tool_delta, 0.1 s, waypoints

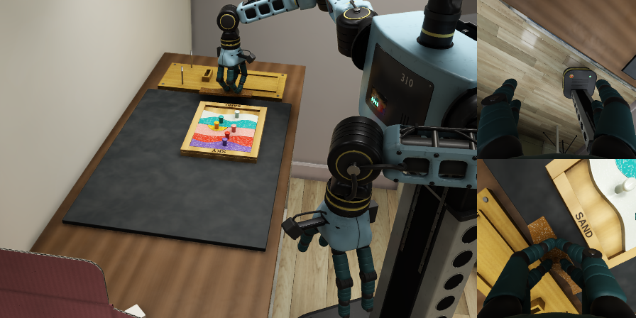R 3 794 1490, 8 99 -7, -64 0 -77, 0, tips 19 -7 131, 19 5 131, -19 12 131, -19 -13 131. L 157 593 541, 0 100 0, -34 0 94, 112, tips 19 66 131, 19 -66 131, -19 -66 131, -19 66 131. Base. Camera 858, 1 58 81, 100 -2 0

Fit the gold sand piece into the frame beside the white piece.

R509515466496500541500t500503499i500494497m500495498r500506498 L500499500500500500500 B500500500
